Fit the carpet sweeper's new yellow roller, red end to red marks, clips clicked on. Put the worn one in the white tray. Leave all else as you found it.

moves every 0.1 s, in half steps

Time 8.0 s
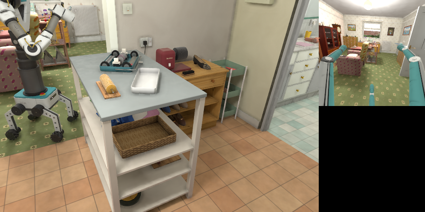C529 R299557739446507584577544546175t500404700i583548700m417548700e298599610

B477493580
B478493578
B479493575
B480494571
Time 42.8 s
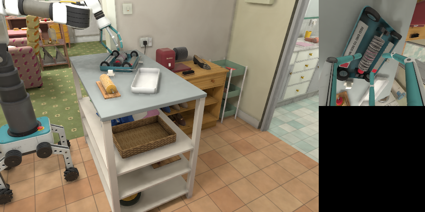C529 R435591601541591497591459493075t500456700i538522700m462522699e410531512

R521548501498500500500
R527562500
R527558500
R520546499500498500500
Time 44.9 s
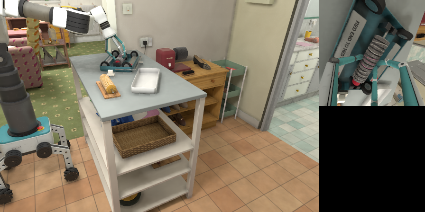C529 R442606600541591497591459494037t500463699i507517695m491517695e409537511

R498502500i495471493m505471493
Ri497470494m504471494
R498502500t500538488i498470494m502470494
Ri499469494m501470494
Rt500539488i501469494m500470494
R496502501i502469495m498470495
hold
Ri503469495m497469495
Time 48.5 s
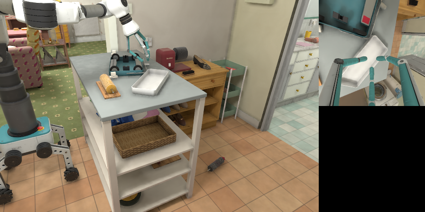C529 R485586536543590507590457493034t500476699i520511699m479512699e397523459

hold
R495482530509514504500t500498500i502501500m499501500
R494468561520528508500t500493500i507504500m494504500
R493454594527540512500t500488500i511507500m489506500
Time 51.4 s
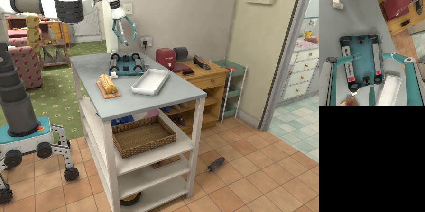C529 R452579590523596516589485458074t500457699i538522699m462522699e410523493

R394578459469434497500
R396576461469434499500e493518471
R405570465469434499500e495510481
R421558469471438501500e498506490
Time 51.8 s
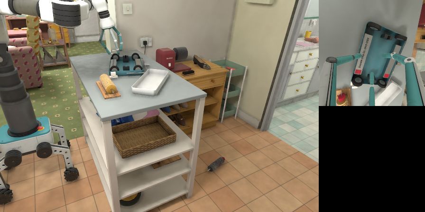C529 R435592583521598507598479498074t500457699i538522699m462522699e409526488

R448536481480456503500e498508500
R473516490488476503500e500502498
Re500502500
hold
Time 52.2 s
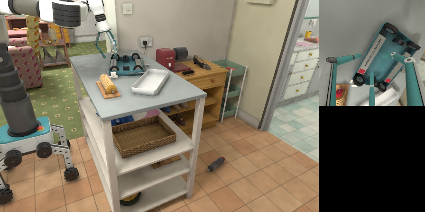C529 R431595581519598503597481515074t500457699i538522699m462522699e409527487

hold
hold
R500524502
R505552503
R509568502
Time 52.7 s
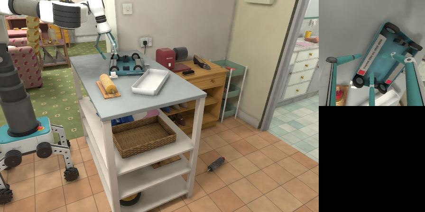C529 R431599581519598503597481515074t500457699i538522699m462522699e408528488

R509564502
R507550503
R505538503
R502524501
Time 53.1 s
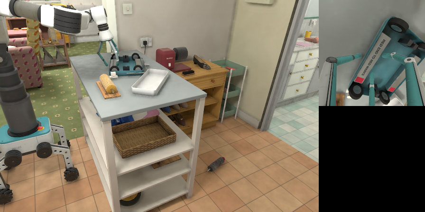C529 R433609581519598503597481515074t500457699i538522699m462522699e408533488

hold
hold
Rt500503500i498499500m502499500
Rt500508500i493496500m507496500
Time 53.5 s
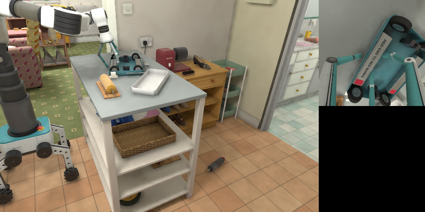C529 R433611581519598503597481515072t500459699i537521699m463521699e408534488

Rt500512500i490494500m510494500
Rt500512500i490494500m510494500
Rt500512500i490494500m510494500
Rt500499500i490493500m510493500
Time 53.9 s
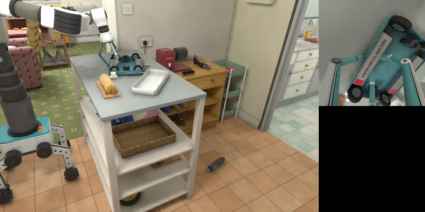C529 R433611581519598503597481515052t500468700i527518700m473518700e408534488

Ri489492499m511492499
Rt500514496i486490495m514490495
R496498501t500529492i474483488m526482488
Rt500539487i464476481m536476481
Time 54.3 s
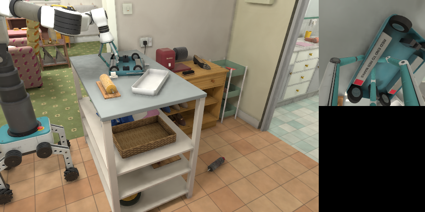C529 R433611581518598503597481515038t500468699i514516697m485516697e408534488

Rt500537488i468476483m532476483
Ri475476486m525476486
R498496500
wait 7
R498494500
hold
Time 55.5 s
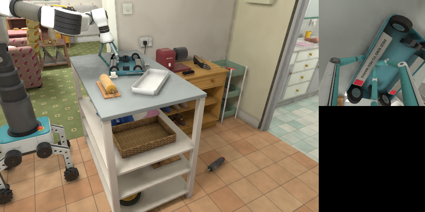C529 R433611581518598503597482515032t500468698i507516695m493516695e408534488

hold
R494494508500504498500
R490494517500506498500
R483494531501508498500
R475494543501512498500e506502536
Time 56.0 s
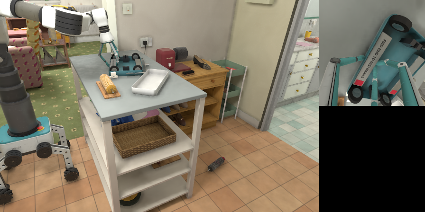C529 R433611582518598501598482512032t500469698i506517695m493517695e408535490

R468494557501514498500e507502548
R462494566501516498500i483474488m520473487
R456494574503516497500i484474488m521473487
R455492578503514497500
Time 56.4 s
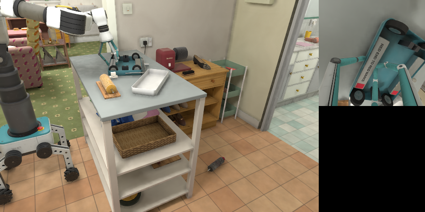C529 R430611587519598499598482503036t500473697i497521694m489521697e409535498

R454492576504512499500
R457492570504512499500
R464492556
R470492546504506499500t500523494i489482492m520477490
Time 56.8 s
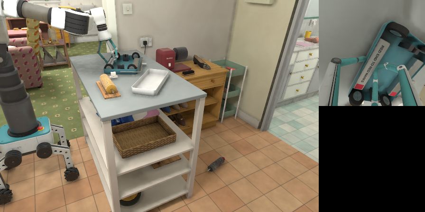C529 R426611595519598497598481496037t500474697i495523693m488522697e409537507

Rt500507498i498492498m507491497
R478492528t500499500i501499500m500499500
Rt500497500i503498500m501499499
Rt500496500i504497501m502497499
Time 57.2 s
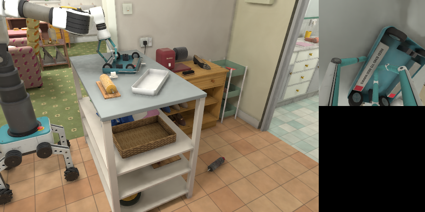C529 R424611600519598499598481494045t500474697i495528693m483527698e409537510

Rt500496501i504497501m502496499
Rt500493501i510500502m496496500
Rt500487502i529499505m486495500
Rt500484501i545497505m479498500
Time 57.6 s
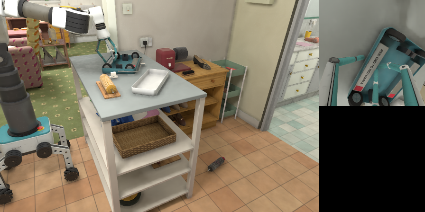C529 R424610600519598499598481494054t500464698i508528695m479527698e409537509

Rt500489501i543498503m478497500
Rt500496500i531497500m484496500
Rt500501500i518496499m488493500
Rt500503501i507496500m492491501
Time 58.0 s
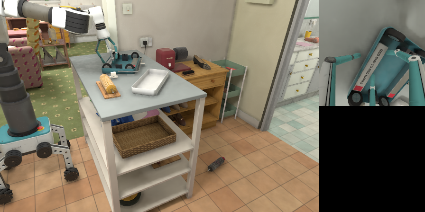C529 R424610600519598499598481495091t500454699i554525698m457526699e409537509

Ri500495501m495491501
R494500499t500501500i496494501m498491500
Ri493493501m500491500
Ri491493500m502492500
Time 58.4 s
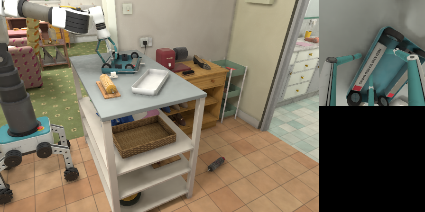C529 R424610600519598499598481495088t500456699i553520699m455523699e409537509

Ri490494500m503492500
Ri489495500m504493500
Ri489496500m505493500
R492502500500500500500i489497500m506494500
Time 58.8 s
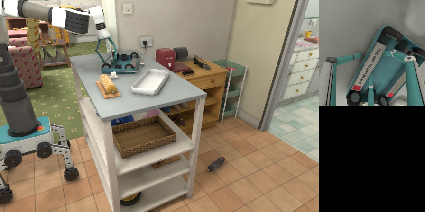C529 R424610600519598499598481494080t500456699i543518700m457521700e409537509

Ri490499499m507494499
Ri492501499m507495499
R492500502m507495499
Ri498501500m507496500
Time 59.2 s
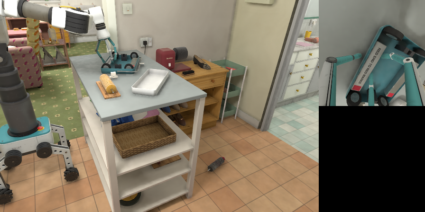C529 R424611600519598499598481494072t500456699i534519699m460520699e409537509

Ri503502500
Rm506497499
Ri504502500
Rm504497499
R496486501
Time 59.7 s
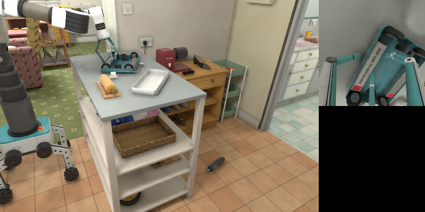C529 R424611600519598499598481495073t500456699i538522699m464521699e409537509

R500466502m502497500
R505436495501498498500m501497500e507466486
R510412479503496495500e507454470
R513406452504492491500m498502500e506452437
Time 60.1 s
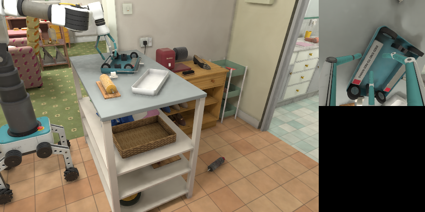C529 R425602599520598500598480496072t500456699i538522699m465518699e410533507

R516420418506488488500m497503500e498462402
R514444392506486488500m497503500e487474374
R515462377506486488500e474482354
R511478372504484489500
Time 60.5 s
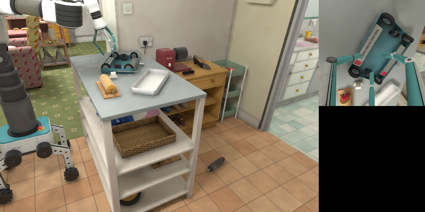C529 R428591583527596506596473502075t500456699i538522699m462521699e409527488

R511488370504484489500
R511494370502484489500
R511496370502482489500
R511496370498482492500
